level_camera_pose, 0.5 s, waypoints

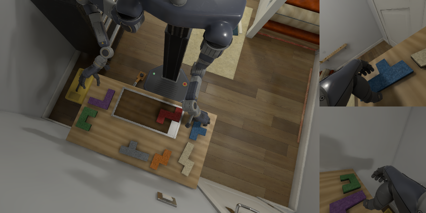R -433 984 336, -17 80 -57, -87 -40 -30, 68, tips 15 5 124, 21 88 126, 4 88 125, -12 88 122, -28 89 109. L 268 1091 111, -3 99 -10, -94 1 33, 67, tips 15 -6 125, 21 -88 126, 4 -88 125, -12 -89 122, -27 -91 109. Base. Camera 1956, 0 98 20, 100 -1 0
R392746334483580443413460470068t500500500i500500500m500500500r500500500l500500500 L567773278497599490406501533067t500500500i500500500m500500500r500500500l500500500 B500500500

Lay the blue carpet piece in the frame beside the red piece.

Rl500501500 L567773278497599490406501533068
